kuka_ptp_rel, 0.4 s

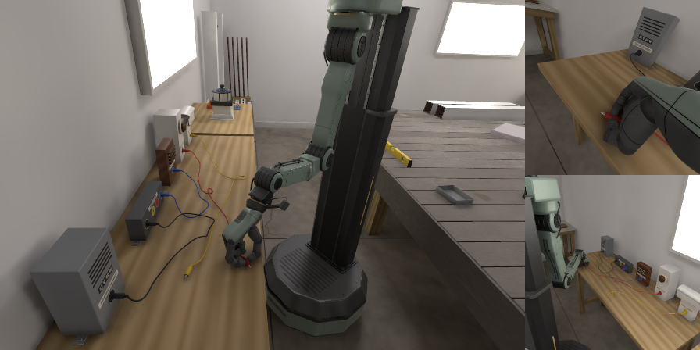R joints -14 5 98 1 -62 29, 621 174 -3, 5 34 -94, 99 -16 0, 0, tips 22 41 127, 26 67 130, 8 53 81, -13 49 72. Torso joints 651. Base. Camera 965 644 627, -56 -67 -49, -78 62 4

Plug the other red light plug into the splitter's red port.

SET_index({index_x 0.0, index_y -1.0, index_z -0.4})
SET_middle({middle_x 0.0, middle_y 0.5, middle_z -2.7})
SET_ring({ring_x 0.0, ring_y 0.8, ring_z -2.3})
